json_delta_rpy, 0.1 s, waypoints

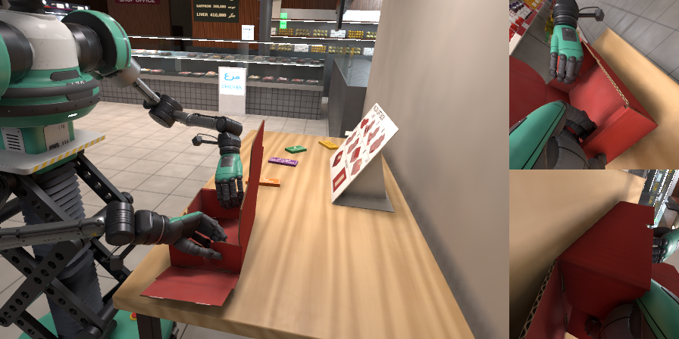R 484 -115 39, 87 0 -49, -6 99 -10, 0, tips 13 40 123, 19 53 125, 4 51 124, -12 49 121, -28 51 109. L 450 110 47, 19 -1 -98, -5 100 -1, 16, tips 16 -35 122, 21 -66 125, 4 -67 125, -13 -65 122, -27 -65 109. Base. Camera 649 -660 487, -15 91 -39, 98 18 4

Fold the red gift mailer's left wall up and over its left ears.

{"right": {"position": {"x": -0.5, "y": -0.6, "z": -6.6}, "rotation": {"roll": 0.2, "pitch": -1.0, "yaw": 0.6}, "grip": 0.01, "thumb": {"thumb_x": 5.7, "thumb_y": 27.1, "thumb_z": -13.7}, "index": {"index_x": 0.7, "index_y": -16.8, "index_z": -7.5}, "middle": {"middle_x": 0.7, "middle_y": -6.1, "middle_z": -3.6}, "ring": {"ring_x": 0.9, "ring_y": -3.5, "ring_z": -1.0}, "little": {"little_x": -0.1, "little_y": 0.8, "little_z": 0.0}}, "left": {"position": {"x": 3.0, "y": 0.7, "z": -3.4}, "rotation": {"roll": 0.9, "pitch": 0.5, "yaw": 0.6}, "grip": 0.02, "thumb": {"thumb_x": -0.1, "thumb_y": -11.3, "thumb_z": -4.1}, "index": {"index_x": -0.1, "index_y": 9.0, "index_z": -3.1}, "middle": {"middle_x": 0.3, "middle_y": 3.1, "middle_z": -1.3}, "ring": {"ring_x": 0.3, "ring_y": 3.4, "ring_z": -1.0}, "little": {"little_x": 0.0, "little_y": 0.1, "little_z": 0.0}}, "base": {"forward": -0.1, "left": -0.5, "turn_left": 0.0}}
